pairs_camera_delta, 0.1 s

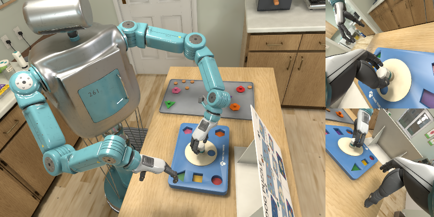R -17 244 805, 14 72 68, 99 -7 -13, 96, tips 15 -12 123, 21 106 124, 4 106 125. L 161 156 974, 14 71 69, 67 -58 47, 44, tips 15 -18 124, 24 -76 126, 6 -76 125. Base. Camera 883, -14 -72 -68

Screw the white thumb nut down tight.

R: position x=+0 y=-1 z=+0 thumb thumb_x=+0 thumb_y=+0 thumb_z=+0 | L: position x=-1 y=+0 z=+1 rotation rx=-2.9 ry=-13.0 rz=-12.8 grip=-1 thumb thumb_x=+0 thumb_y=+0 thumb_z=+0 index index_x=+0 index_y=+1 index_z=+0 middle middle_x=+0 middle_y=-1 middle_z=+0 | base forward=+0 left=+0 turn_left=+0.0
